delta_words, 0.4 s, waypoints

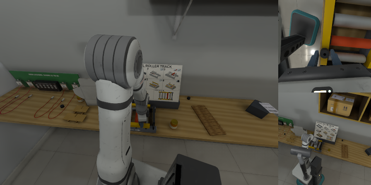R 15 608 426, 0 100 1, -9 -1 100, 37. Base. Head -70 39. Camera 698, 0 63 78, 100 0 0

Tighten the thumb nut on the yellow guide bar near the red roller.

R right 0 ccw 51 close 1 B500500500 E501500
